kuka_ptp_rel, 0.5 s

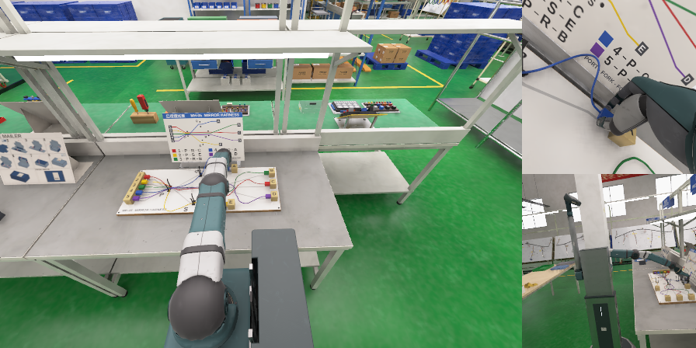R joints 86 89 29 22 4, 129 -789 867, 4 -4 -100, 1 -100 4, 7, tips 16 31 124, 16 61 125, 7 45 62. Torso joints 756. Base. Head -92 46. Camera -62 92 1709, -2 -70 -72, -100 3 0

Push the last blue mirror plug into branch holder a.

PTP_REL {A1 0.44, A2 0.42, A3 -1.34, A4 1.73, A5 -0.01}
GRIP(0.0)
